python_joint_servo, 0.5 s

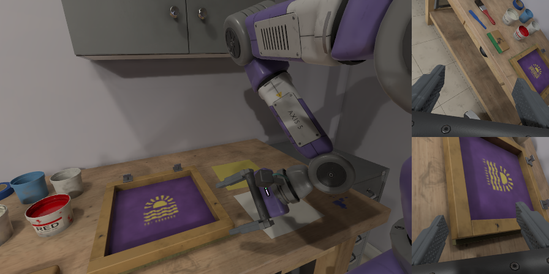R joints 91 56 -20 141 122 93 -75, 83 -457 959, 65 -53 -55, -3 -73 68, 94. L joints -20 -2 -9 139 55 21 102, 375 31 1279, 43 -64 -63, -65 -71 28, 94. Torso joints 402. Camera 250 -127 1264, -31 -89 -33, -94 35 -4
right.servo_j([1.595, 0.973, -0.349, 2.465, 2.131, 1.616, -1.302])
right.gripper.move(0.094)
left.servo_j([-0.349, -0.040, -0.160, 2.420, 0.959, 0.369, 1.787])
left.gripper.move(0.094)
torso.move(0.402)

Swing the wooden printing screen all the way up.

right.servo_j([1.599, 1.082, -0.310, 2.413, 2.192, 1.668, -1.396])
left.servo_j([-0.349, -0.040, -0.160, 2.420, 0.960, 0.368, 1.787])
